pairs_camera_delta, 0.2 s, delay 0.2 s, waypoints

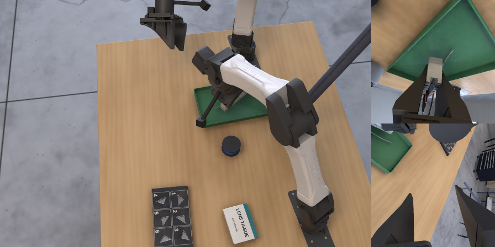R -25 -227 1251, -4 99 11, -33 9 -94, 75. L 128 -61 1317, 36 16 92, -68 -63 37, 19. Camera 1169, -2 -49 -87

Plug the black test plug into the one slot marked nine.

R: rotation rx=+0.0 ry=-0.4 rz=-0.2 | L: position x=+0 y=+10 z=+16 rotation rx=+0.1 ry=-0.2 rz=-0.1 grip=-10
